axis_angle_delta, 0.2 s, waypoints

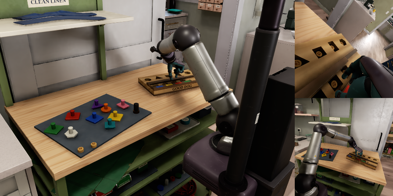R 594 -256 78, 0 -5 -100, 12 -99 5, 17, tips 15 25 124, 15 70 125, 6 43 74, -10 40 66, -22 39 59. Base. Camera -322 758 625, 67 -59 -45, -66 -75 2

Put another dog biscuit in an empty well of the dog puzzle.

position: -0.7 6.3 1.5; rotation: 0.00 0.01 1.00 7.0; thumb: 0.0 0.0 0.0; index: 0.0 0.0 -0.1; middle: 0.0 0.0 0.0; ring: 0.0 0.0 0.0; little: 0.0 0.0 0.0
